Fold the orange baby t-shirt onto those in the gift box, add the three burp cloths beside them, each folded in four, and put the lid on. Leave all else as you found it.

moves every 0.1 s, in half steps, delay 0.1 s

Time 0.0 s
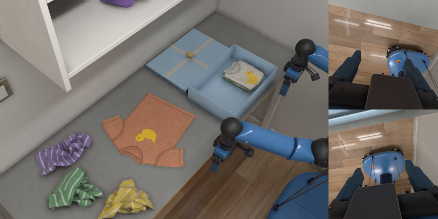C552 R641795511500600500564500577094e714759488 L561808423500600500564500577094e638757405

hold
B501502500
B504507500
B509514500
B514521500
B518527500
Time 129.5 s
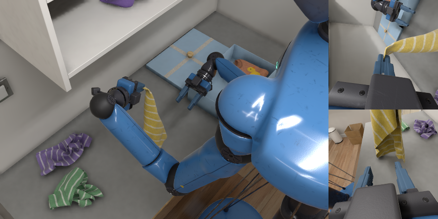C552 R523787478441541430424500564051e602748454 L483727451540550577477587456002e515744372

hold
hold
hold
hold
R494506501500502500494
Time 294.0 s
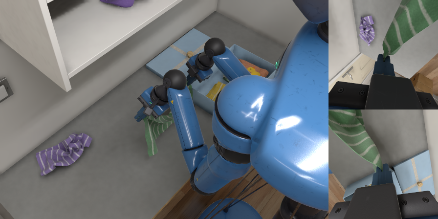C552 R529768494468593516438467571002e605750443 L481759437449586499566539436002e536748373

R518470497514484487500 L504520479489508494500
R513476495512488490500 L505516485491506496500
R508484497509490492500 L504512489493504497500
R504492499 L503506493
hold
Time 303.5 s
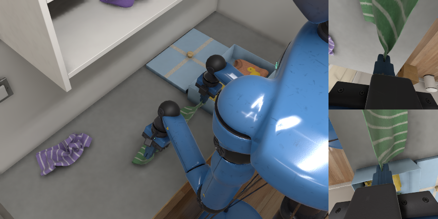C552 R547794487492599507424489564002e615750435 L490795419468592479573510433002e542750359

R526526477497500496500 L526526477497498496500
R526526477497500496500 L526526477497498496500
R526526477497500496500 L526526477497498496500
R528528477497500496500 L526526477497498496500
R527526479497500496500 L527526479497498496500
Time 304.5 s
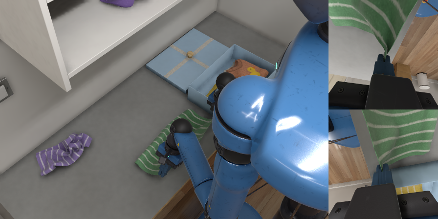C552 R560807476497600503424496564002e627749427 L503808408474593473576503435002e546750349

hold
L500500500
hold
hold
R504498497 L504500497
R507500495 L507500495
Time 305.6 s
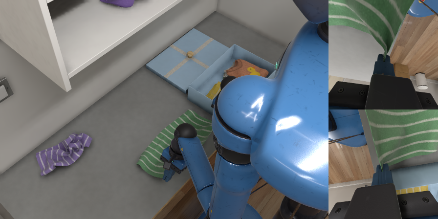C552 R564808473497600502423497564002e630748425 L507809405474593473576503435002e547750345

R517500485 L517500485
R516500487 L516500487
R516500487 L516500487
R512500490 L512500490
R509500492 L509500492
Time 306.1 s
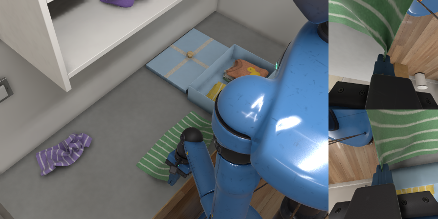C552 R569808469497600502423497564002e636746421 L512810401473593474576504435002e548749339

L505500495
hold
R500500500
hold
L498500502
R495500505 L495500505
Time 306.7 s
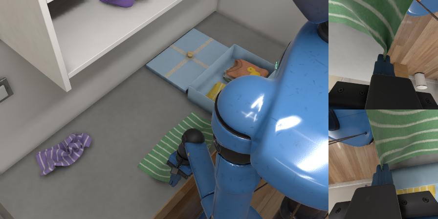C552 R570808468497600502423497564002e636746421 L512810400473593473576503435002e548749339

R490500512 L490500510498500498500
R485500519 L483502517
R480502524500502498500 L478502522
R476504527498502498500 L474502525500500498500
R474506527497500496500 L473504527499500496500
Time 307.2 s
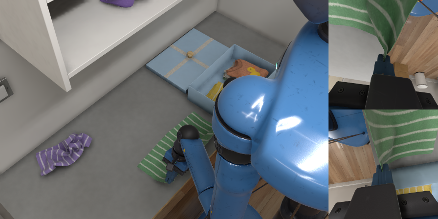C552 R565809474498600501424498564002e630748424 L508810405474593472576502435002e547750345

R473506529 L471506528499500496500
R473506529497500496500 L471506528499498496500
R475506529 L473506527499498496500
R475508529497500496500 L473508527499498494500
R475510529497500496500 L472510525501498494500
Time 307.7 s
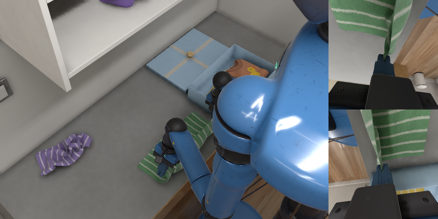C552 R558811482501600499423502564002e619750432 L500812413479593471577497436002e543750356

R475512529497500496500 L474512525501498494500
R474514527497500496500 L476514525499498494500
R476516525497500496500 L474514525499498494500
R476518525495500497500 L474516525501498494500
R476520525495500495500 L476520523501498494500
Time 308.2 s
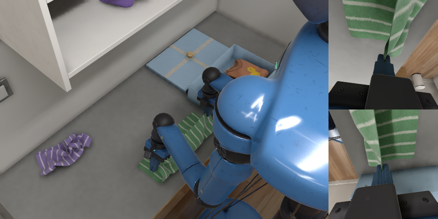C552 R551816489505600495424507564002e609750440 L492816420486595471578493438002e537749367

R476522523497500494500 L478522522501500494500
R478524522497500496500 L478522522501500494500
R479524520495500495500 L477522520501498492500
R481524520495500495500 L479522518499498492500
R481528520497500494500 L479524518499498492500
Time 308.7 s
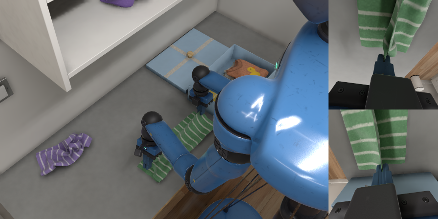C552 R545822495510599491424513564002e599748449 L486823425493595470578487439002e530747377

R481530518495500495500 L481526518500498490500
R483526515495500495500 L484526515502498489500
R486522513497500494500 L486522513502498491500
R490520510497500496500 L490518510501498494500
R493516505497500496500 L493514507501498494500
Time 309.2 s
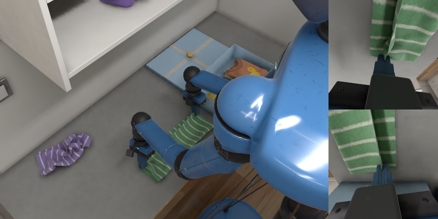C552 R541829499515598488425519563002e590745456 L482829429501596471578481440002e524743384

L496508503
hold
R500498500
hold
hold
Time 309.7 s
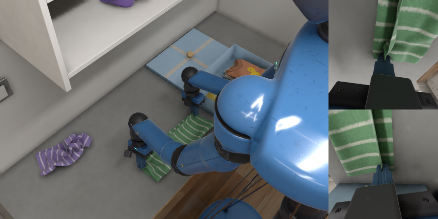C552 R540831500516598487425521563002e587744459 L481831430503596471578480440002e521741387

R498500502 L496498499
R497502505 L491498498
R497502505 L491500498
R497500505 L491500496
hold
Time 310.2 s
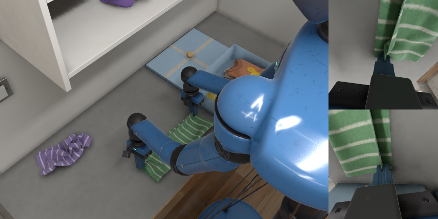C552 R539831500516598487425521563002e587744460 L480831429503596471578480440002e520741387

hold
hold
R500500502500500500538 L498500500498500500538
R499500504 L496500503
R497498505 L494498503
R496498503 L496498503
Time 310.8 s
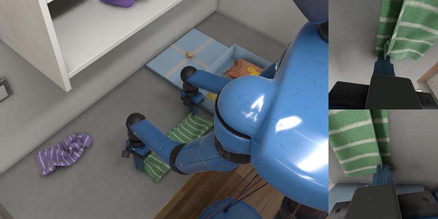C552 R539831501516598487425521563002e586743461 L479831429503595470578479441010e519740388

R496500503 L496500503
R496500503 L496500503
R496498503 L496498503
L496498503
hold
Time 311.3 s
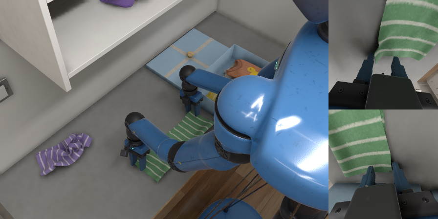C552 R538831502516598487425521563040e584742462 L478831430503595470578479441040e518739390

R500500500
hold
hold
R496488503500498502504 L496488503504500501506
R494474503501498504500 L494476503508502501500
R494468501503500506500 L494470503510502500500
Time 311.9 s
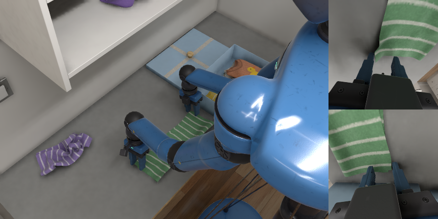C552 R537829503515598487424520562041e585743461 L477829431502596472578481440041e519741387

R493468497505502505500 L496468503510502500500
R490470492505506505500 L496470503510506500500
R491472485505510505500 L497472505512510500500
R490474479507516505500 L499474508512514498500
R491478473507522505500 L501474508510518498500
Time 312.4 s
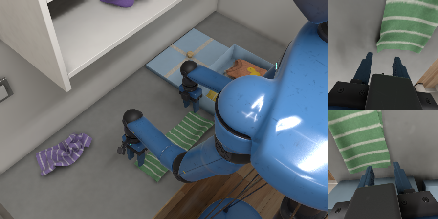C552 R535821500509599491427513568044e591746455 L476821432501599483574487434046e523744381

R490482467507528503500 L502478510510522498500
R491484461505532503500 L504482509509524496500
R494488456505534503500 L505488507508526497500
R494492458504534501500 L506492509506526497500
R495494464504530501500 L506494509504524497500
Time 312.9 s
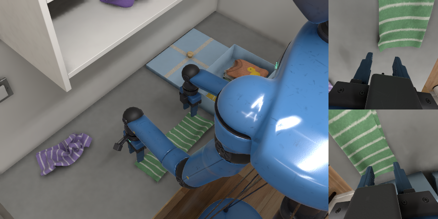C552 R533817491505600495447507584044e595748449 L476816434501600490559492419046e525745378

R497498470502522500500 L505496507502518498500
R499500484500512500500 L505500503500510498500
hold
R500500500 L500500500
R500500500500500500500
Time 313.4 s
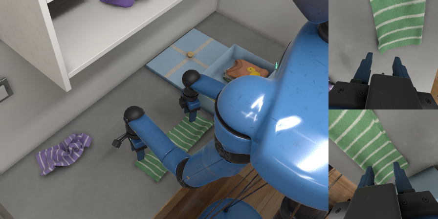C552 R532816485504600496462505592044e598749446 L478815436502600492547492412046e525745378

hold
R500500498
R499500492500506500500 L500498500502502500500
R499500484502514502500 L500498502504506501500
R498500476502520502500 L500500502504508501500
R497500470502524502500 L503500504504510501500
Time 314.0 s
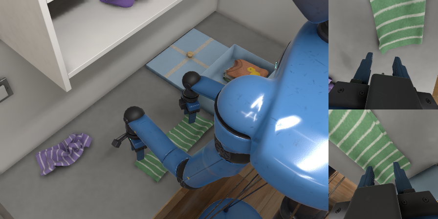C552 R532816482503600497471504596044e600749445 L478815436501600494544494410046e526746377

R497502464504528501500 L503498506506512501500
R497504462504530501500 L501498506506514501500
R495504462503532504500 L501498506506514501500
R497504462502532502500 L501498506506514499500
R497506464500532502500 L501498506504516499500
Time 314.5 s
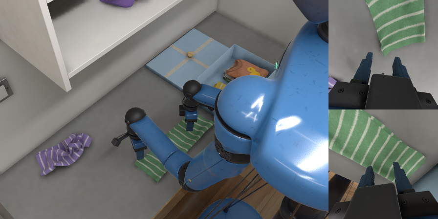C552 R531817473501600500497500600044e603750442 L478815437500600499533499406046e527746376

R498506466500532502500 L501498506502516502500
R498508466500530500500 L503500506502516502500
R498508466500532500500 L503500506500516500500
R500510465500534500500 L503498506500516500500
R499512464500536500500 L501498506500516500500
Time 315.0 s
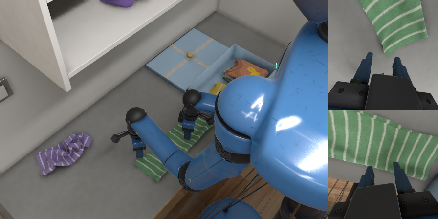C552 R530819462500600500531499595044e606750439 L478815439500600500517500401046e527746376

R499514464500536500500 L501498506500516500500
R500516467500536502500 L501498506500518500500
R499522472500532502500 L501498506500520500500
R500526476498526500500 L501498508500520500500
R497528482498520500500 L502500510500520500500
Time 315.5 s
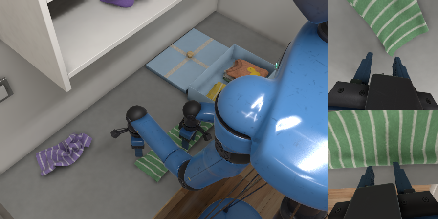C552 R530825454500600500559500581044e607750439 L479814441500600500499500400046e527746377

R496530489500512500500 L501500508500522500500
R497532494500506500500 L503500506500520500500
R497528496500504500500 L503500506500516500500
R500516498 L501500504
L500498502500502500500
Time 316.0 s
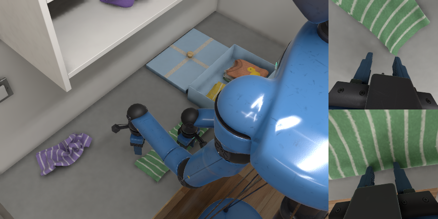C552 R529832452500600501564499577044e604750439 L479815443500600500483500401046e526745379

hold
hold
L500500500
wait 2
R500502500
R500504500
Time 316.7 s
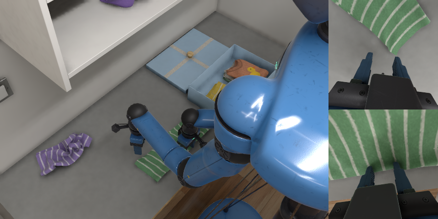C552 R529833452500600500564499577044e604750439 L479814443500600500483500401046e526745379

hold
R500502500
R500502500
R500502500
hold
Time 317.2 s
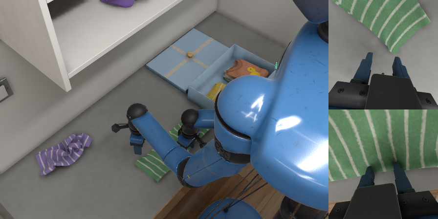C552 R529833452500600500564499577044e604750439 L479814443500600500483500401046e526745379

hold
R500500500500500500490
R500502500500500500490
R500502500500500500490
R502504500500500500490
R502504500500500500490
R502504500500500500490
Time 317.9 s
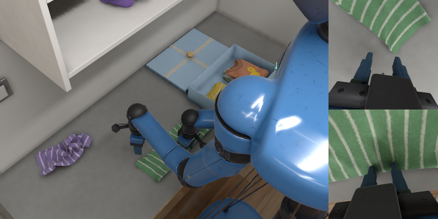C552 R529833452500600501564500577025e604750439 L479814443500600500483500401046e526745379

R502504500500500500490
R502504500500500500490
R500504500500500500490
hold
R500504498498500500492
R500504498498500500492
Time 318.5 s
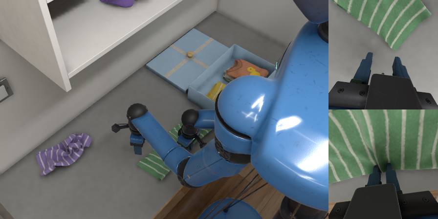C552 R529833452500600501564499577016e604750439 L479814443500600500483500401046e526745379

R500504500500500500492
hold
hold
R502506498498500500495
R500506498498500500495
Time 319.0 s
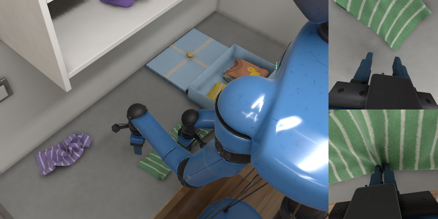C552 R529834452500600501564500577009e604750439 L479814443500600500483500401046e526745379

R500506500500500498495
hold
R502504498
hold
R502506500
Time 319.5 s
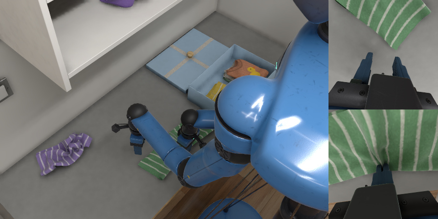C552 R529833452500600501564499577002e604750439 L479814443500600500483500401046e526745379

hold
R504506497
hold
hold
R504506497498500500500
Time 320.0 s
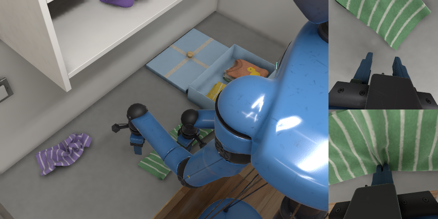C552 R529834452500600501564499577002e604750439 L479814443500600500483500401046e526745379

hold
hold
R502508500
hold
R504506497
hold
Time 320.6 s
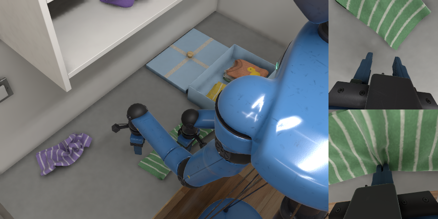C552 R529834452500600501564500577002e604750439 L479814443500600500483500401046e526745379

hold
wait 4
R502508500
hold
hold
R502506498
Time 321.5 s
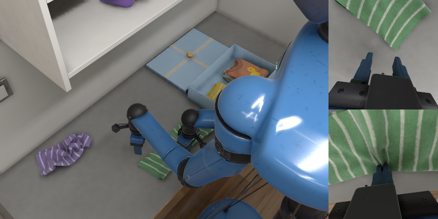C552 R529834452500600501564500577002e604750439 L479814443500600500483500401046e526745379

hold
hold
hold
hold
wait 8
R504504499502500502500 L510500508500506500503
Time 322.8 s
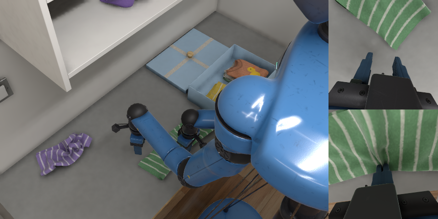C552 R529834452500600501564500577002e604750439 L479814443500600500483500401046e526745379

R504502499505500505500 L520502519500512500500
R502500498506500509500 L530502529500518500500
R502496498508500511500 L539504536500522500500
R502494500510500512500 L546508540500524500500
R500492500511500514500 L549510544500526500500
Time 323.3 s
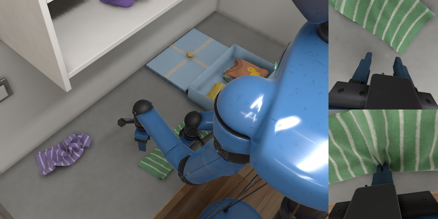C552 R529833452494600506564500577002e608750438 L485815448500600500471500404049e527745381

R500494500510500512500 L549512544500526498500
R500496500510500512500 L549512544502524498500
R500498500510500512500 L548516542502524500500
R500500500508500513500 L546520540500522500500
R500498500508500511500 L543522537500520500500
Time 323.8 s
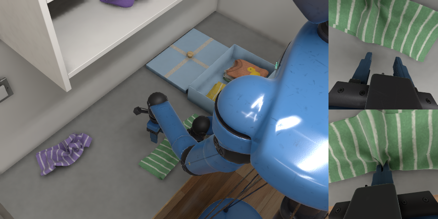C552 R529832452482597516564500577002e616750437 L499819461500600500449500414049e529742389

R500498500508500509500 L539520534502518500500
R500500500505500507500 L531518527502514500500
R500500500503500506500 L524514520500510500500
R500500500503500504500 L514508510500506500500
hold
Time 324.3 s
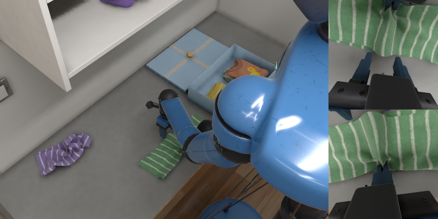C552 R529832452474594521564500577002e620750437 L509824469500600500436500423049e531739398

hold
hold
L500504498
L502510500
L502514500500500498500
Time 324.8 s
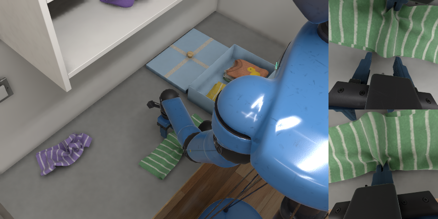C552 R529832452474594522564500577002e620750437 L509825469500600500436500423049e531738398

L502516500
L504518499
L504520499498500500500
L504518497
L504516497500500498500
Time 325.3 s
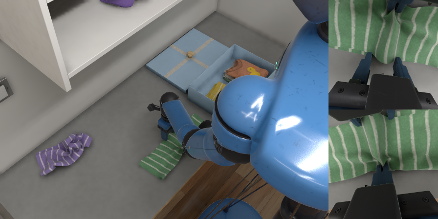C552 R529832452474594522564500577002e620750437 L510830469501600499436500423049e530736401

L504514499
L502510502500500500497
L500506500
hold
hold
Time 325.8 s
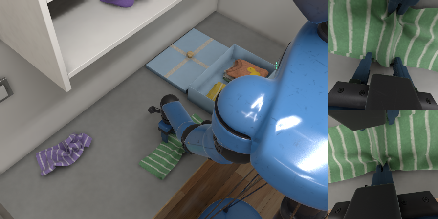C552 R529832452474594522564500577002e620750437 L510833469502600499436500423046e529735403

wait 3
L502500500500500500490
L502500500500500500490
L500500500500500500490
L500500500500500500490
L500498500500500500490
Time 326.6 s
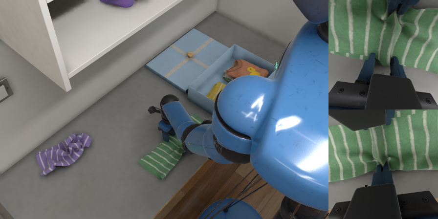C552 R529832452474594522564500577002e620750437 L510833469501600499436500423036e529735403

L500498500500500500490
L500500500500500500490
hold
L500500500500500500490
L500500500500500500490
L500500500500500500492
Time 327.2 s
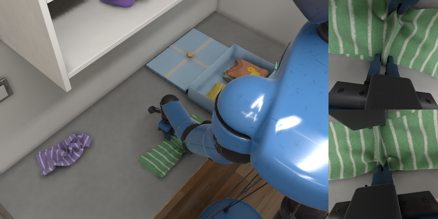C552 R529832452474594522564500577002e620750437 L510833469502600499436500423016e529735403

L500498500500500500492
L500498500500500500492
hold
hold
L500500500500500500495
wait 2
